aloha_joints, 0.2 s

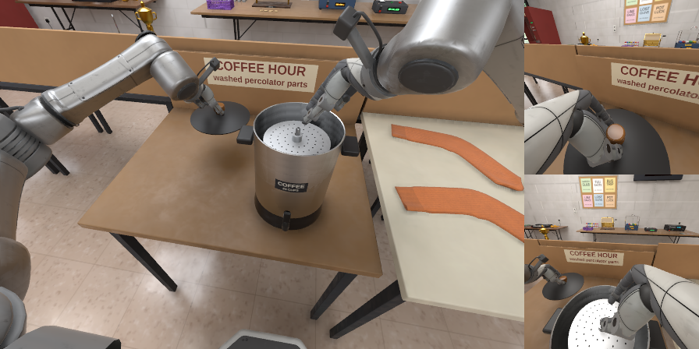R joints 72 47 -31 123 -119 96 -82, 533 -23 301, 11 54 -84, 98 -19 1, 16, tips 15 27 134, 17 71 136, 7 48 72, -11 45 64. L joints 59 59 -41 95 -135 73 -84, 749 249 158, 35 -40 -85, -75 -66 0, 18, tips 14 -25 134, 17 -71 136, 7 -48 68, -11 -46 61. Torso joints 559. Camera 135 14 537, 67 10 -73, 15 -99 0
[1.024, 1.038, -0.721, 1.666, -2.348, 1.277, -1.464, 0.17, 0.014, -0.025, 0.134, 0.017, -0.071, 0.136, 0.007, -0.048, 0.068, -0.011, -0.046, 0.061, 1.259, 0.820, -0.543, 2.155, -2.078, 1.675, -1.424, 0.16, 0.015, 0.027, 0.134, 0.017, 0.071, 0.136, 0.007, 0.048, 0.072, -0.011, 0.045, 0.064, 0.559]

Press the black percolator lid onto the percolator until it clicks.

[1.088, 1.065, -0.692, 1.682, -2.247, 1.312, -1.541, 0.02, 0.016, -0.047, 0.128, 0.020, -0.049, 0.128, 0.007, -0.047, 0.068, -0.011, -0.046, 0.060, 1.224, 0.924, -0.449, 2.119, -1.937, 1.619, -1.584, 0.28, 0.013, 0.018, 0.134, 0.016, 0.080, 0.135, 0.007, 0.048, 0.075, -0.011, 0.043, 0.070, 0.559]
